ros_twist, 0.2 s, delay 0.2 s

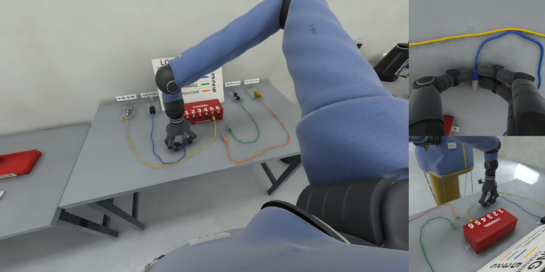R 595 -99 851, 0 0 -100, -5 100 0, 10, tips 0 -20 158, 15 10 159, -15 15 159. Camera 129 -34 1435, 62 -25 -74, -38 -93 0

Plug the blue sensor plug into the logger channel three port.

twist: {linear: {x: 0.002, y: 0.000, z: 0.019}, angular: {x: 0.00, y: 0.00, z: 0.00}}
gripper: {position: 0.000}
thumb: {thumb_x: 0.000, thumb_y: 0.011, thumb_z: -0.006}
index: {index_x: 0.000, index_y: -0.009, index_z: -0.006}
middle: {middle_x: 0.000, middle_y: -0.010, middle_z: -0.005}
